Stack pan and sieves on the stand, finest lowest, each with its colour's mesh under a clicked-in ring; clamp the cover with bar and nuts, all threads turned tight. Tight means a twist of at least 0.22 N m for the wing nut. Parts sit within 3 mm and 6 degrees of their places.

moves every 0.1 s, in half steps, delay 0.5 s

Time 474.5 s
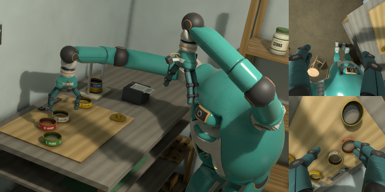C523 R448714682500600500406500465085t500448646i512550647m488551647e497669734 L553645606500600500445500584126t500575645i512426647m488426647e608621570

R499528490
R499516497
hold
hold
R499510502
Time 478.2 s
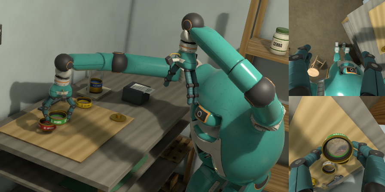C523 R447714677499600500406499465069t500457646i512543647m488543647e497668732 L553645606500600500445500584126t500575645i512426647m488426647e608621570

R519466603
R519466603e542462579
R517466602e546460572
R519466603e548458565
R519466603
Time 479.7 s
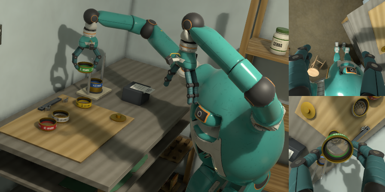C523 R462686762499600500406499465069t500457646i512543647m488543647e531640788 L553645606500600500445500584126t500575645i512426647m488426647e608621570

R522496607
R523506605
R519520596
R512554564
R506588529
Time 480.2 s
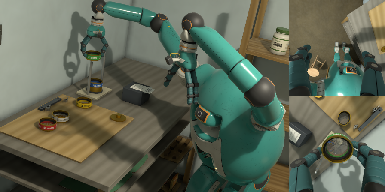C523 R467682790500600500406500465069t500457646i512543647m488543647e542634792 L553645606500600500445500584126t500575645i512426647m488426647e608621570

R502604508
R501600503
R500586500
R500570500
R501548498
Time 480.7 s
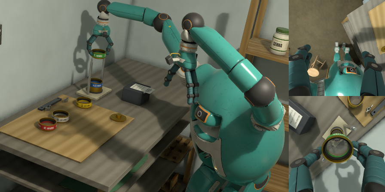C523 R471693811500600500406500465069t500457646i512543647m488543647e544634794 L553645606500600500445500584126t500575645i512426647m488426647e608621570

R502528501
R502512501
R501504498
hold
hold
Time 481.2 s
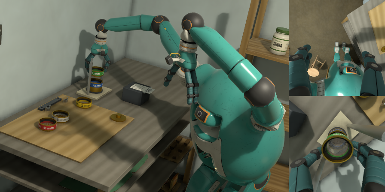C523 R471715811500600500406500465069t500457646i512543647m488543647e542637794 L553645606500600500445500584126t500575645i512426647m488426647e608621570

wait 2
R498506499
R498512499
R498516499
R500516500
R500512500
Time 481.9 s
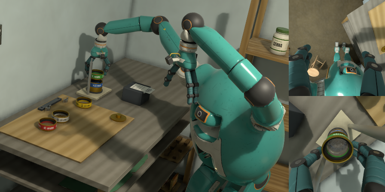C523 R471717811500600500406500465069t500457646i512543647m488543647e541638794 L553645606500600500445500584126t500575645i512426647m488426647e608621570

R500508500
R501508498
R501506498
R501504498
hold
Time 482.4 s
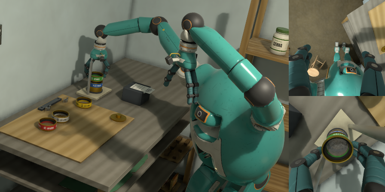C523 R471720811500600500406500465069t500457646i512543647m488543647e540639794 L553645606500600500445500584126t500575645i512426647m488426647e608621570

hold
hold
R499502502t500508499i500493499m500493499
Rt500501500i500500501m500500501
R500502500t500498500i500502500m500502500
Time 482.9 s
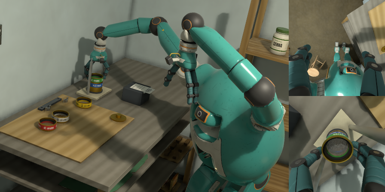C523 R471722810500600500406500465069t500457646i512543647m488543647e540639794 L553645606500600500445500584126t500575645i512426647m488426647e608621570

Rt500498500i500503500m500503500
Rt500497500i500503500m500503500
Rt500495500i500504500m500504500
Rm500502500
R500498500t500495500i500504500m500503500
R500484500
R500466500
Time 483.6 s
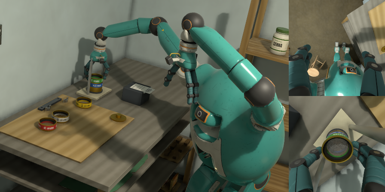C523 R471722811499600500406500465076t500453646i512547647m488547647e540639794 L553645606500600500445500584126t500575645i512426647m488426647e608621570

R500438500
R498416499
R498400499
R499394497
R500396493
R498404480
